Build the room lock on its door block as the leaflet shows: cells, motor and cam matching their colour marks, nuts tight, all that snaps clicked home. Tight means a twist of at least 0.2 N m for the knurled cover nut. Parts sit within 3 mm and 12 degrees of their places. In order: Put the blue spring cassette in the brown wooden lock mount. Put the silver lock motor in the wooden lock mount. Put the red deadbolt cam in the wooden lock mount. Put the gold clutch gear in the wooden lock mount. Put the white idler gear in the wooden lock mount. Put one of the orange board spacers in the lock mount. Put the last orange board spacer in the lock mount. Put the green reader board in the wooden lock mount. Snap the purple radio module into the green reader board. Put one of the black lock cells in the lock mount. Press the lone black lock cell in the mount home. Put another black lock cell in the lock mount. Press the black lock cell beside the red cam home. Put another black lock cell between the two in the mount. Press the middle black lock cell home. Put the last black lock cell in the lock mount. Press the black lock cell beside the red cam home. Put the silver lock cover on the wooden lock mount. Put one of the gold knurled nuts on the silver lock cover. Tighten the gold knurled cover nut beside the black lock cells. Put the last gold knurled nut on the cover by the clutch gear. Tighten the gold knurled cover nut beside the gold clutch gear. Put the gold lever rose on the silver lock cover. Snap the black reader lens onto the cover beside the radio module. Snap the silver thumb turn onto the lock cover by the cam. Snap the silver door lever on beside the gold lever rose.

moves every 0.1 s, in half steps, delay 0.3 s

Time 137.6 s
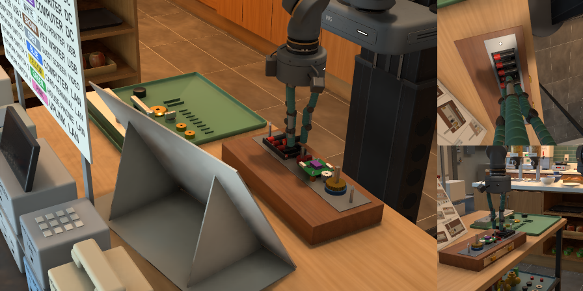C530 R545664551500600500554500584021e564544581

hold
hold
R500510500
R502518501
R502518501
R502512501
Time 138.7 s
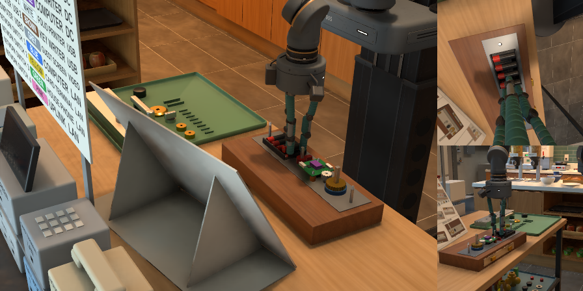C530 R545669551500600500554500584021e563546579

R500504500500502500504
hold
hold
R500498500
R500486500
R504482493
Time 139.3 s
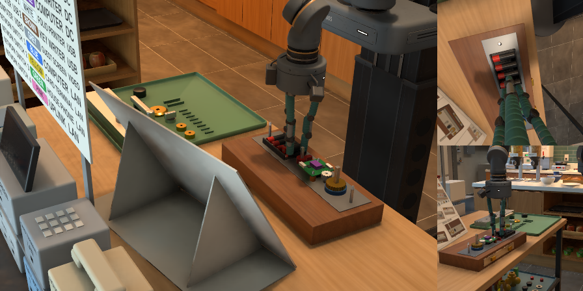C530 R545669551500600500555500584025e563546579

R512488481
R511504478
R506518487
R500522496
R500518500
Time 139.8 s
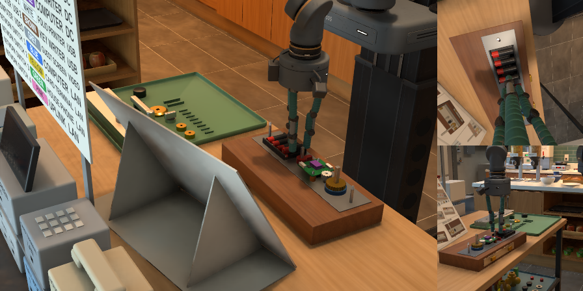C530 R546666548500600500555500584026e565545579

R500510500
R500498500
R500494500
hold
R500498500
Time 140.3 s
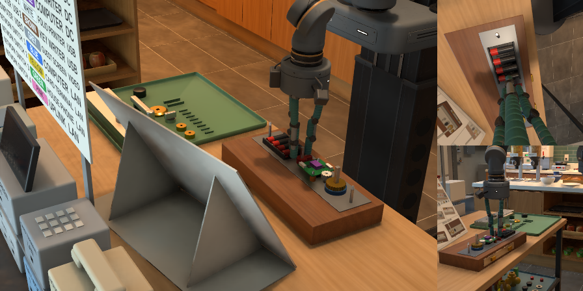C530 R547669548500600500555500584026e565547577

hold
hold
hold
R500484500500500500532
R496466502500498500500
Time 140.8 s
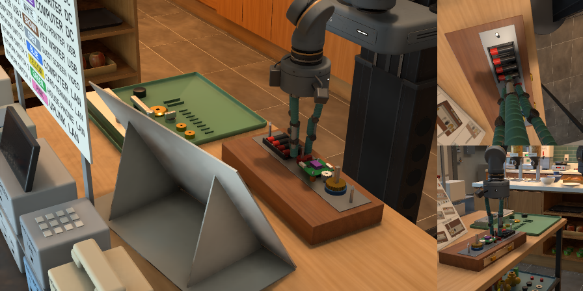C530 R547668547500600500555500584026e565547578

R481456512500496500500
R460458523500494500500
R434468535500488500500
R417480543501484498500
R407488548501480498500
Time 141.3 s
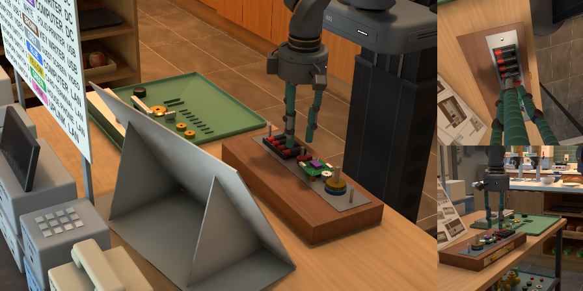C530 R544660549500600500553500585045e565543581

R407494548502478501500
R409498550502478501500
R410500548500476500500
R406500550500476500500
R406500550502474501500
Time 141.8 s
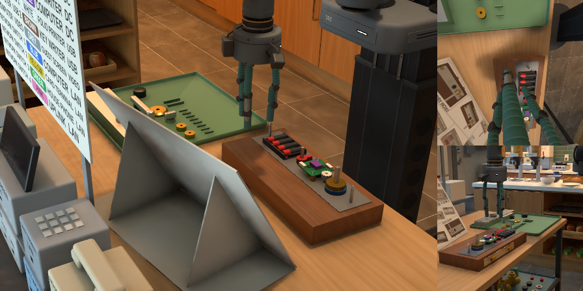C530 R520656561500600500537500593058e552541591

R409500549502474501500
R410500548499474502500
R407500548499474502500
R406502550500476500500
R407502548500476500500
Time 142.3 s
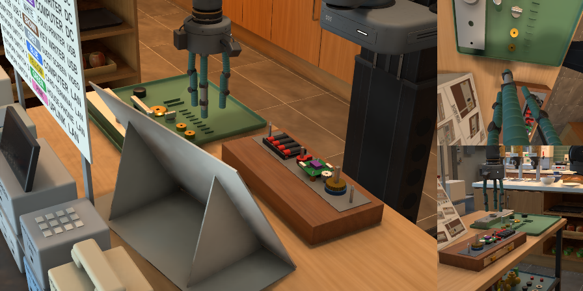C530 R495656574501600500513499599058e534545600

R407500548499476502500
R409502550499478502500
R411508549499480502500
R411520546499480502500
R416534542501484503500
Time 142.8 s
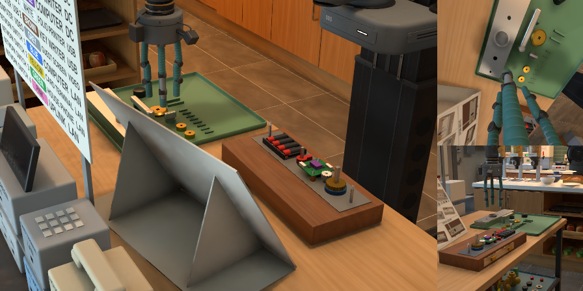C530 R469656588501600500489500599058e517553610

R435546533501490503500
R456552522499494502500
R476544509
R489532503
R497516498
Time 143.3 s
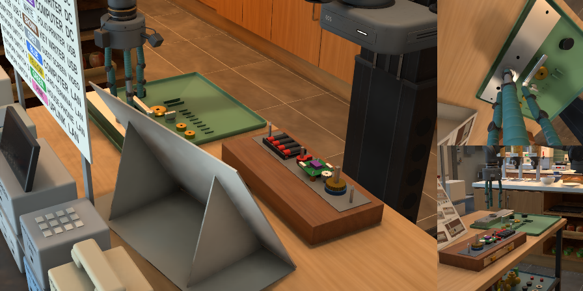C530 R448665599501600500475500597058e501571619

R498506499
hold
hold
hold
R500510496
R501518494
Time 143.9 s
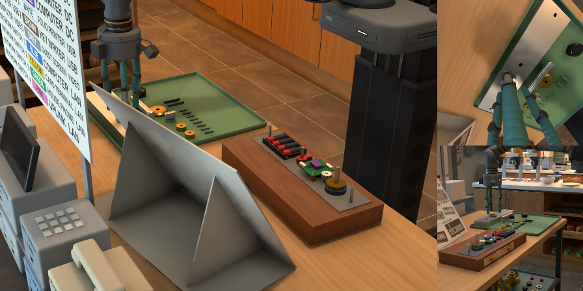C530 R446671600500600500474500597058e498578620

R500520496
R501518498
R500512500
hold
hold
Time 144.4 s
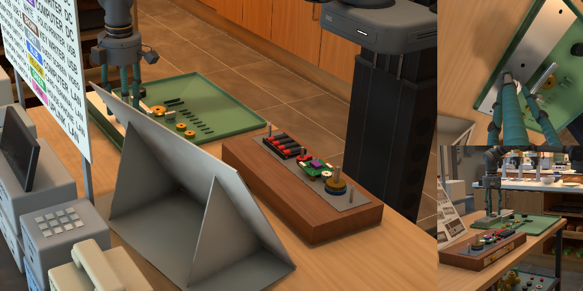C530 R446674599500600500474500597058e498580619

hold
hold
R500500500500500500476
hold
hold
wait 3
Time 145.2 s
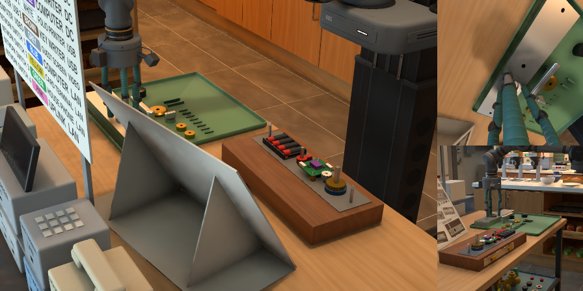C530 R446675599500600500475500597053e498581619

hold
hold
hold
hold
R500492500
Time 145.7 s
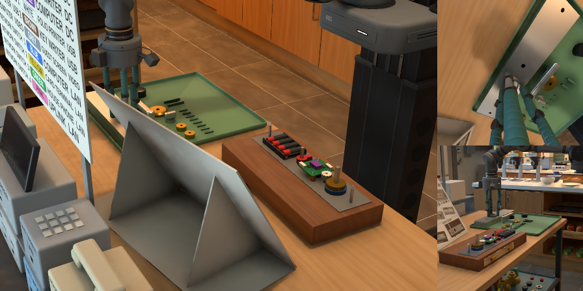C530 R446675599500600500475500597043e498581619

R500476500
R500448500
R504424498
R514406492
R529402483
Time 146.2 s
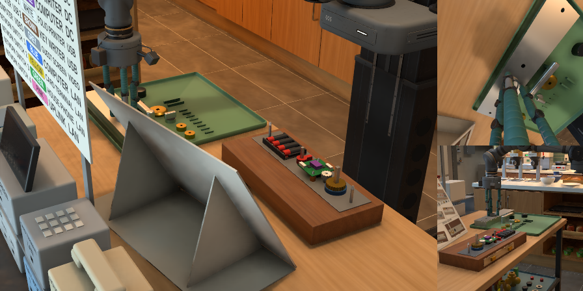C530 R446674599500600500475500597043e498580620

R549414469
R569432456
R584452448503502499500
R590474445
R593488444
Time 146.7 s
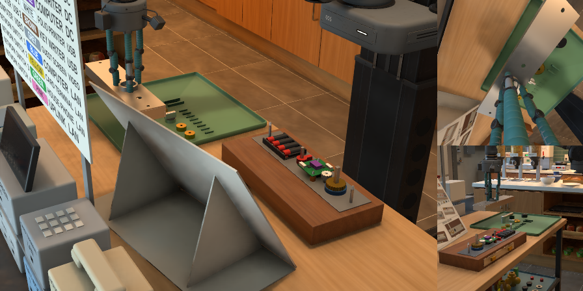C530 R452651595500600499475501597043e505563618

R591494443
R592496442499502497500
R593498440e563476459
R592498442
R592498442
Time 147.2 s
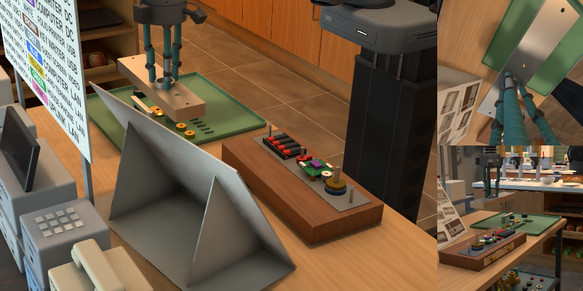C530 R476644580499600500476500597043e522547609

R591498443502500501500
R590498445500502500500
R593498444
R594498443
R592498442
